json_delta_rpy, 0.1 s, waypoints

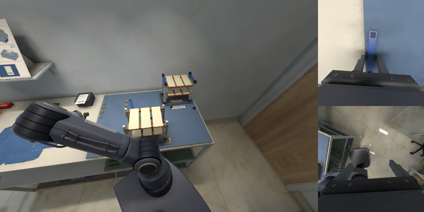R 389 -296 397, 0 0 -100, 0 -100 0, 110. L -150 599 31, 0 0 -100, 83 -56 0, 35. Base. Head 53 49. Camera 17 63 725, 40 52 -75, 80 -61 0

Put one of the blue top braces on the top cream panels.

{"right": {"position": {"x": 0.4, "y": -0.4, "z": -0.3}}, "left": {"position": {"x": -0.5, "y": -0.1, "z": -2.9}, "rotation": {"roll": 0.5, "pitch": -0.3, "yaw": 0.5}, "grip": 0.00}, "base": {"forward": -0.3, "left": -0.7, "turn_left": 0.0}, "head": {"pan": -0.2, "tilt": 0.0}}
